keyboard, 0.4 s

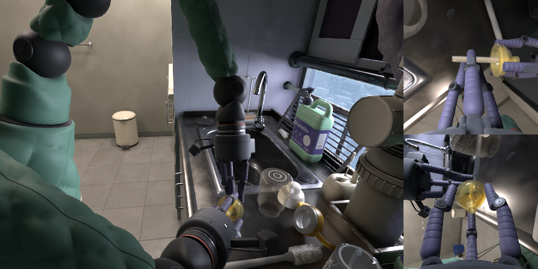R 66 330 318, 42 34 84, 61 58 -54, 51. L 85 342 368, 7 91 -41, 10 -41 -90, 18. Camera 428, 1 44 90, 100 -3 0

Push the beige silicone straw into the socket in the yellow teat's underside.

R> x10 L> a1 r2 s4 x18
